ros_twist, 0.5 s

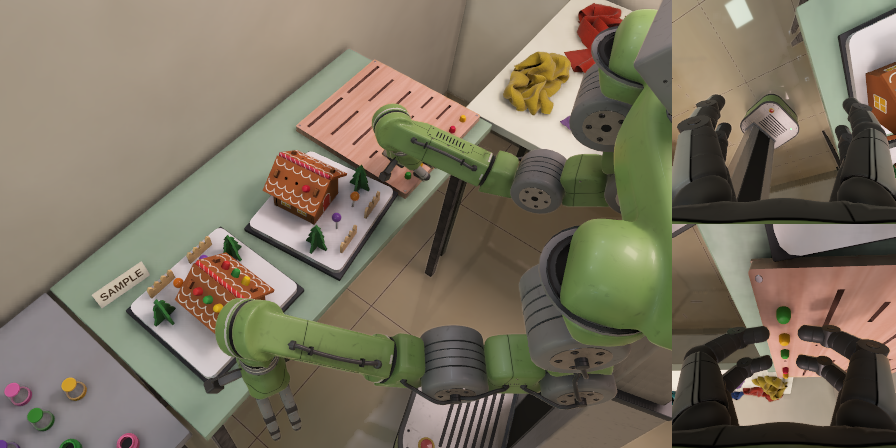R 403 -326 31, -14 -45 -88, 96 -29 0, 27, tips 18 -22 131, 18 22 131, -18 21 131, -18 -21 131. L 460 337 135, 0 0 -100, 74 -67 0, 126, tips 18 74 147, 18 -74 147, -18 -74 147, -18 74 147. Base. Camera 236 586 1100, 21 -52 -83, -92 -38 0

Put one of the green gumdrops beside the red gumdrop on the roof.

right_twist: {linear: {x: 0.003, y: -0.002, z: -0.038}, angular: {x: 0.00, y: 0.00, z: 0.00}}
right_gripper: {position: 0.015}
right_thumb: {thumb_x: 0.000, thumb_y: 0.010, thumb_z: 0.000}
right_index: {index_x: 0.000, index_y: -0.010, index_z: 0.000}
right_middle: {middle_x: 0.000, middle_y: -0.010, middle_z: 0.000}
right_ring: {ring_x: 0.000, ring_y: 0.010, ring_z: 0.000}
left_twist: {linear: {x: 0.000, y: 0.000, z: 0.000}, angular: {x: 0.00, y: 0.00, z: 0.00}}
left_gripper: {position: 0.126}
left_thumb: {thumb_x: 0.000, thumb_y: 0.000, thumb_z: 0.000}
left_index: {index_x: 0.000, index_y: 0.000, index_z: 0.000}
left_middle: {middle_x: 0.000, middle_y: 0.000, middle_z: 0.000}
left_ring: {ring_x: 0.000, ring_y: 0.000, ring_z: 0.000}
cmd_vel: {linear: {x: 0.000, y: 0.000}, angular: {z: 0.000}}
